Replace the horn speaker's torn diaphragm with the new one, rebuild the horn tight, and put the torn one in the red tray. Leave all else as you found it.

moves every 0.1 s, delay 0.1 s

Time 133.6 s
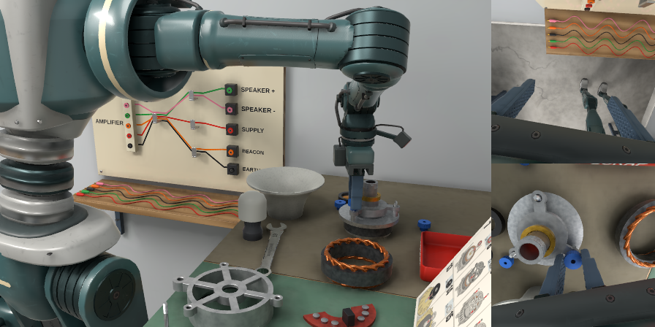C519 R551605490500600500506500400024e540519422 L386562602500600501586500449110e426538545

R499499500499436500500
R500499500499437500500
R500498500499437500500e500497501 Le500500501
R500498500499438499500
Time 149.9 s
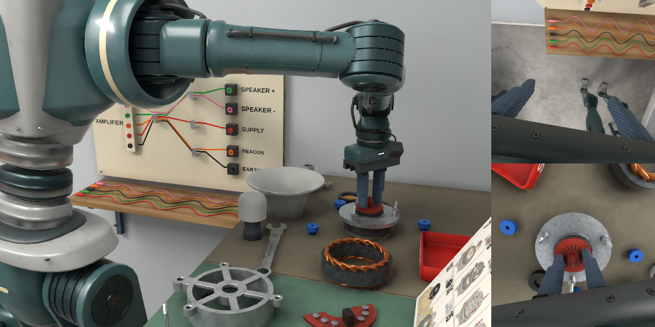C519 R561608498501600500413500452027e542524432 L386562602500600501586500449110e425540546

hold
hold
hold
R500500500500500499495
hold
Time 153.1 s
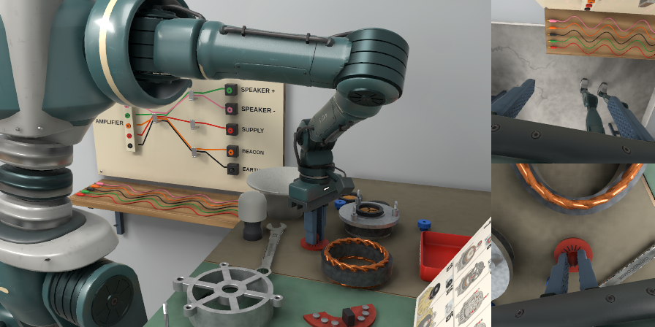C519 R530620481501600500428500430015e539526418 L386562602500600501586500449110e425540546

R501500500500500500513
hold
hold
hold
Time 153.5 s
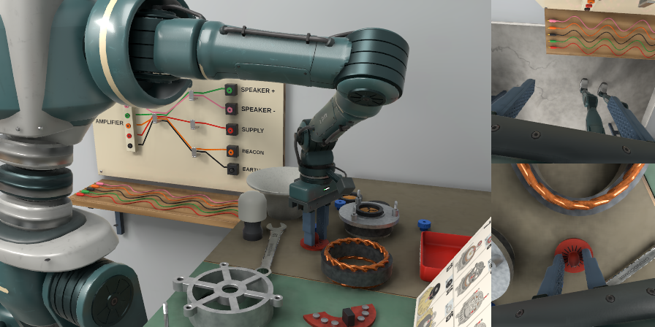C519 R531620481501600500428500430028e539526418 L386562602500600501586500449110e425539546

R499494500500499500500
R499480500500496501500
R502465502500492501540
R510455505500488500500
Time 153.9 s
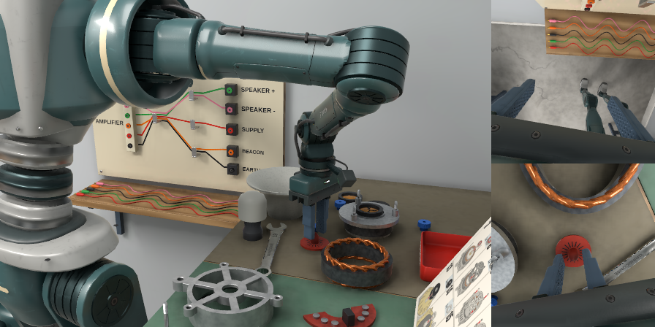C519 R530614481500600500431500428028e538525416 L386562602500600501586500449110e425539546

R521457511500486500500
R534469519500485500500
R545483526500484500500
R551491529500484500500
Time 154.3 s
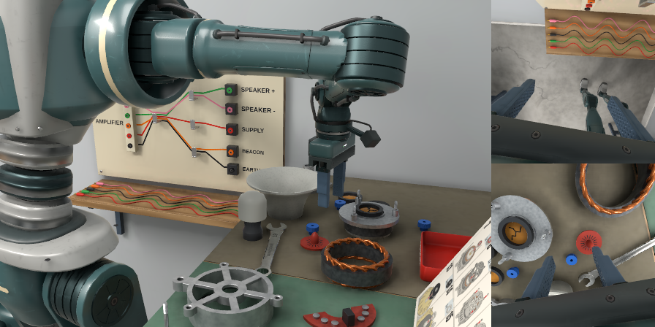C519 R541599487500600500447500415061e538522414 L385562602500600501586500449110e425539546

R548498527500484500500
R539510522500484499500e507501530
R527517515500486499500e505501526
R514512507
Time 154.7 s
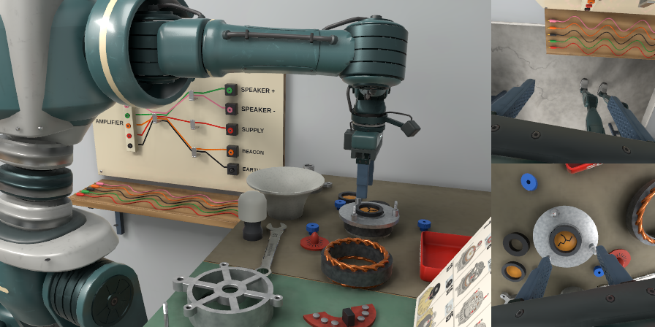C519 R559601497499600500467500406068e541523426 L385562602500600501586500449110e425539546

hold
hold
hold
R500511500
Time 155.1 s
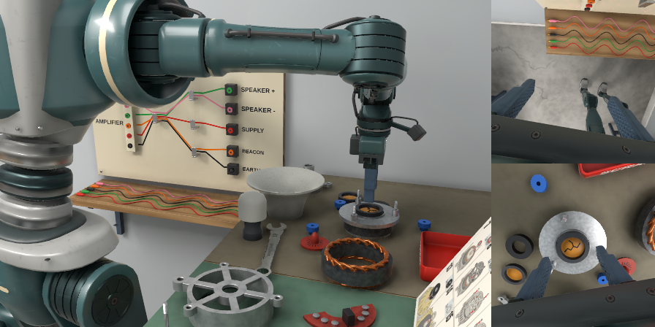C519 R561602498500600500471500404068e542523430 L385562602500600501586500449110e425539546

R500520500
R500522500
R500515501
R500509500
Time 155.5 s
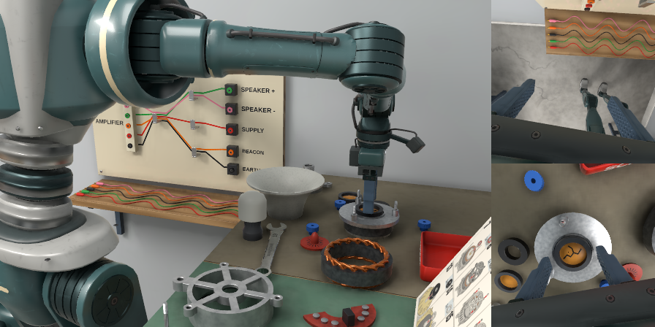C519 R561609498500600500471500404068e542524432 L386562602500600501586500449110e425539546

R500504500
hold
hold
R499500500500500500485
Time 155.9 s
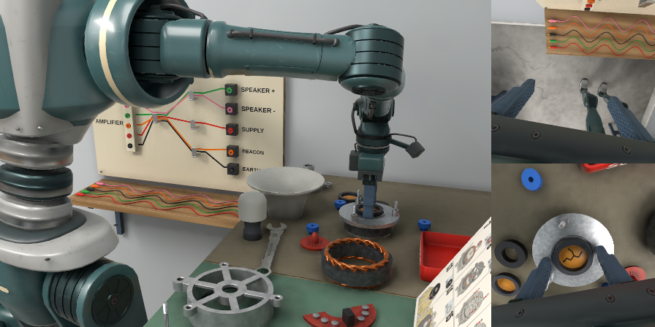C519 R561611498500600500471500404068e542525432 L386562602500600501586500449110e425539546

hold
R500500500
hold
hold
R500500500500500500493
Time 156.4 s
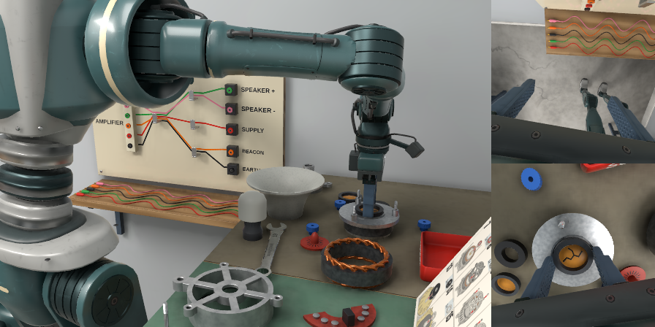C519 R561611498500600500471500404057e542525432 L386562602500600501586500449110e425539546

R500500500500500500504
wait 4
R500493500
R500484500
R502472498500499500500
R505466493500498500500
R514474480500497500500
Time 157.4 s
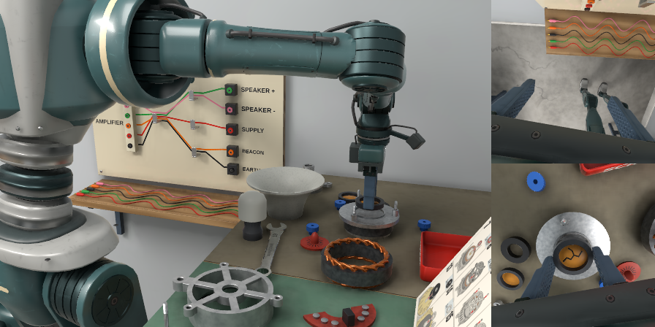C519 R561605498500600500471500404057e542524430 L386562602500600501586500449110e425539546

R524487467499496500500
R529501460499495500500
R531509458500495500500
R531512458500495500500
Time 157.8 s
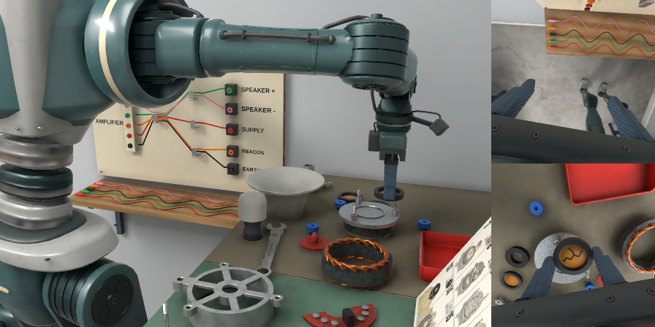C519 R569598487500600500477500403057e540522421 L386562602500600501586500449110e425539546

R530512458500495500500
R530513459500495499500
R529515460500495499500
R524520467499495500500
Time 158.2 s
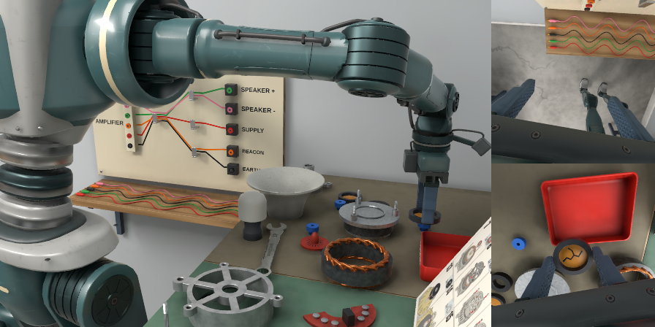C519 R582603470500600500484500401057e538523414 L386562602500600501586500449110e425539546

R517523477499495500500
R509516489
R503506496
hold
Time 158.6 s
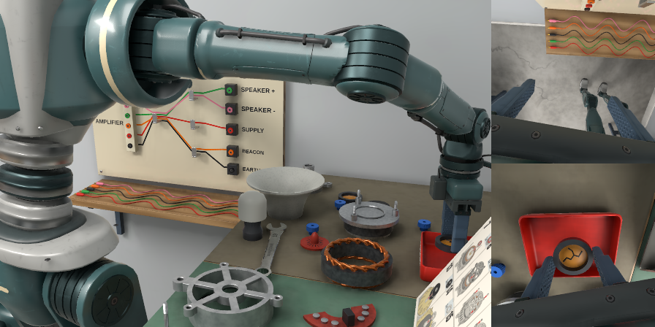C519 R590611459500600500490500401057e538524415 L386562602500600501586500449110e425539546

hold
R500514500
R501526501
R500526501e503505512
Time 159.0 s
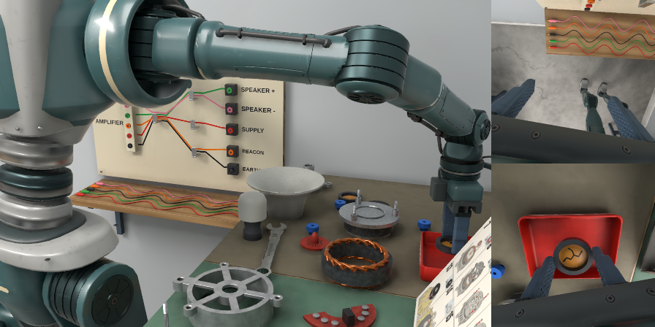C519 R590613459500600500490500401057e538525416 L385562602500600501586500449110e425539546

R500515501e502501508
hold
R500502500
hold
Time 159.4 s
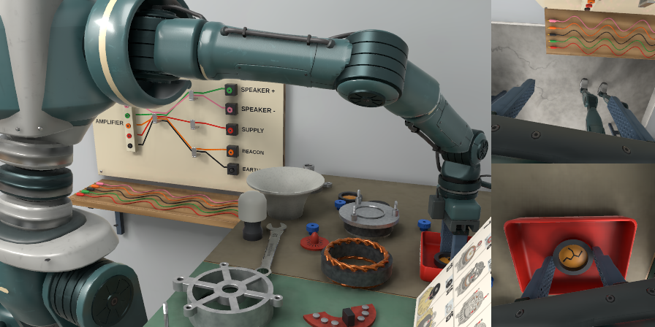C519 R590620459500600500490500401057e539526419 L385562602500600501586500449110e425540546

hold
R500501500500500500500
hold
hold
hold
R500500500
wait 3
R500500500500500500511
hold
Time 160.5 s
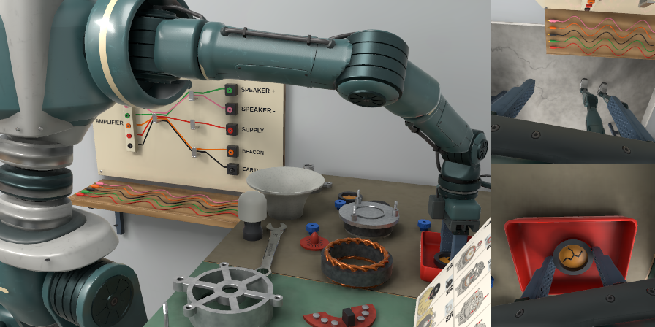C519 R590620459500600500490500401058e539526419 L385562602500600501586500449110e425540546

hold
hold
R500497500
R500482499500499500500
R499466501
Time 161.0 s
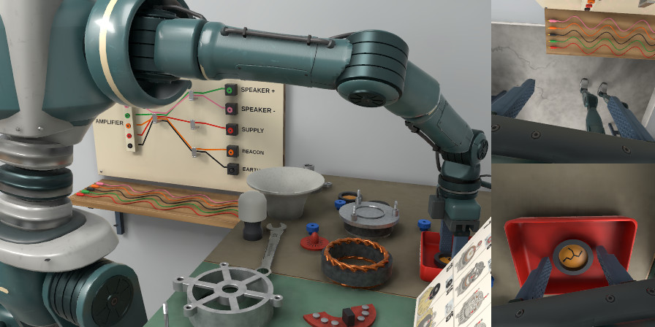C519 R590620459500600500490500401068e539526419 L386562602500600501586500449110e425540546

R496455510500498500500
R492457522500498500500
R487471537500497500500
R482488549500497501500
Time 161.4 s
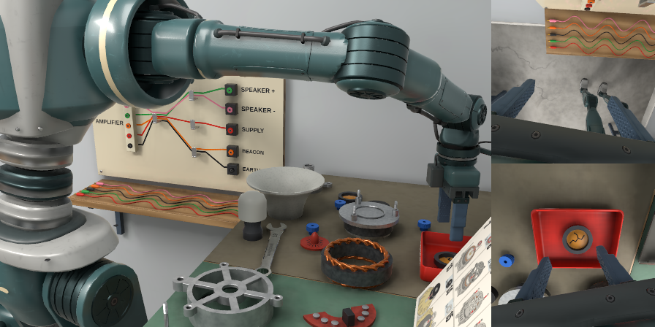C519 R588604463501600500492500400068e538523414 L385562602500600501586500449110e425540546

R479498555500497501500
R479500555500498500500
R478501556500498500500e507499536
R479501555500498500500e506499541
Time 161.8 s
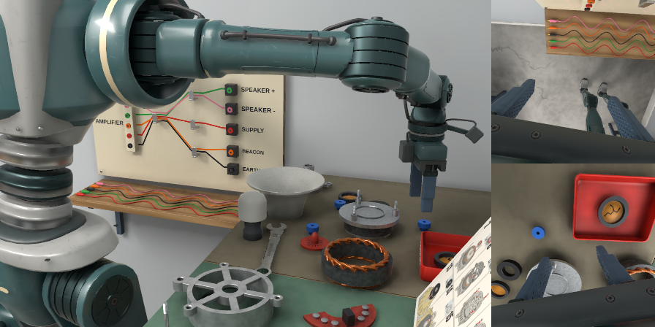C519 R580601485500600500496500400068e541523425 L386562602500600501586500449110e425540546

R479500555500497500500
R478500556500497500500
R479500554500497500500
R479500555
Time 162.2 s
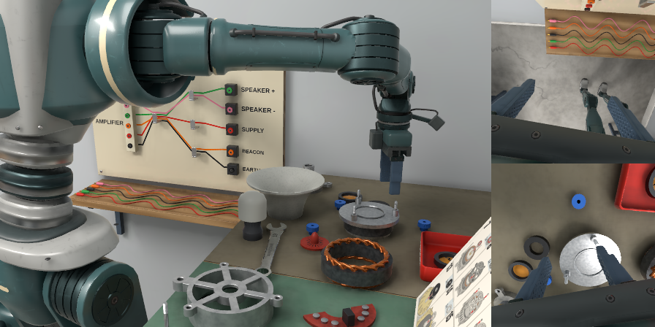C519 R571601507500600500500500400068e542523442 L386562602500600501586500449110e425539546

R479501555501498500500
R480504554501497500500
R482516548500497500500
R486530537500497500500
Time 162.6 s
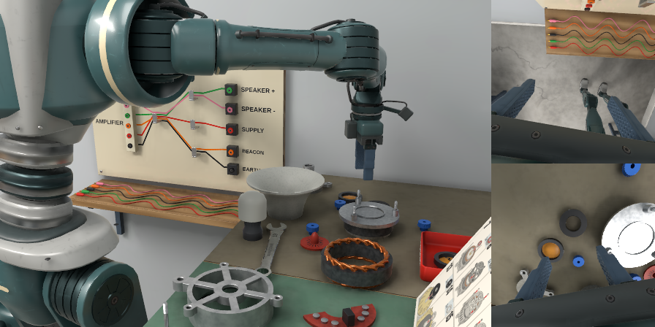C519 R563601530500600500504500400068e539525462 L386562602500600501586500449110e425539546

R492541521500497500500
R498539507
R500525500501499499500
hold
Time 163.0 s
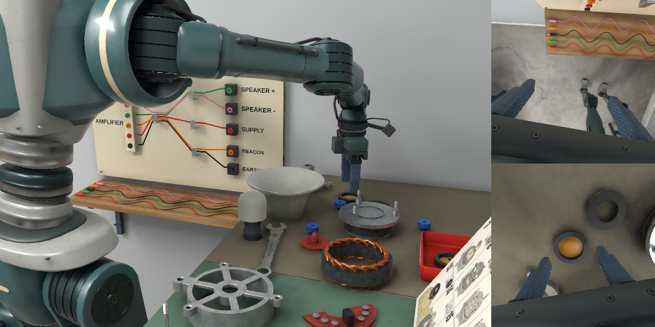C519 R559616540499600499507499400068e533534475 L386562602500600501586500449110e425539546

hold
R501500500500500500500
hold
hold
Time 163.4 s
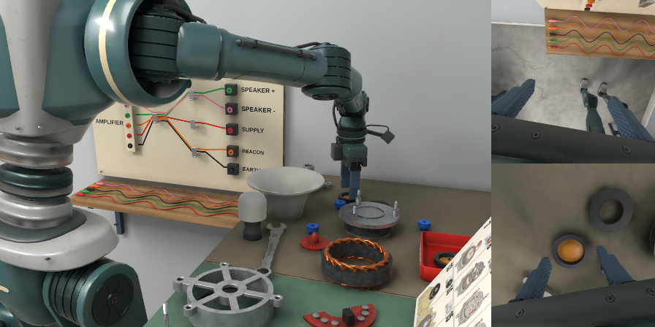C519 R559618540500600500508500400068e533535475 L385562602500600501586500449110e425539546

R501505501500505500500
R503509502500509500500
R502509502500507500500
R501505501
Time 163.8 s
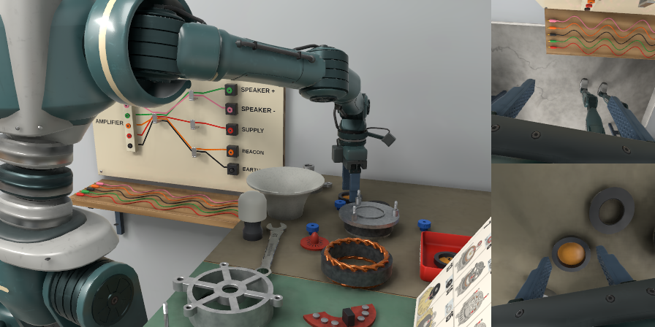C519 R559620541500600500501500400068e532537477 L385562602500600501586500449110e425539546

R500502500
hold
R500500501500500500484
hold
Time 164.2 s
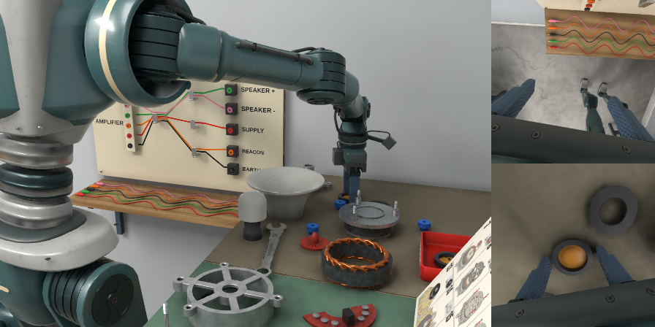C519 R560621541500600500499500400068e531538477 L385562602500600501586500449110e425539546

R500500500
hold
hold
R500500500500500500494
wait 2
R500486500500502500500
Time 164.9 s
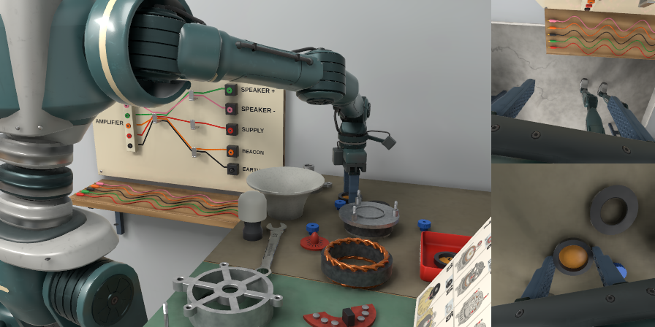C519 R560621541500600500499500400057e531538478 L386562602500600501586500449110e425539546

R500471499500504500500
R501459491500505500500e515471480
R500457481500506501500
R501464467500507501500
